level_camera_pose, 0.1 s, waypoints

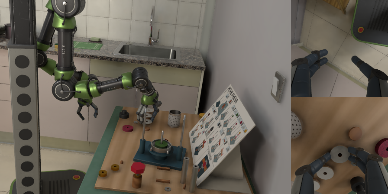R 67 653 1415, -1 100 -1, -77 -2 -64, 40, tips 0 -29 145, 12 28 146, -12 28 147. L -281 860 1853, 23 97 8, -92 25 -30, 59, tips 0 39 145, 12 -37 146, -12 -37 146. Base. Camera 1500, 3 35 94, 100 -9 0
R517663604499600499423498436040t500500500i500500500m500500500 L430715713523597508408525470059t500500500i500500500m500500500 B500500500

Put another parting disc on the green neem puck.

R517663604499600499422499437026t500508498i500494498m500492498 L430715713523597508408525470060
